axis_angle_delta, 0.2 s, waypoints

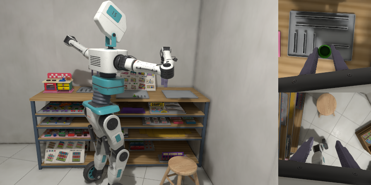R 352 -328 240, 0 0 -100, -48 -88 0, 70. L 214 588 157, 12 27 -96, 92 -39 0, 38. Base. Camera -737 -1365 565, 61 75 -26, 78 -62 2

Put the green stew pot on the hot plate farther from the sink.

right position: 0.0 0.0 0.0
left position: -3.7 3.6 1.2; rotation: 0.06 0.10 0.99 5.0; gripper: 2.8
base: 0.0 0.0 0.0
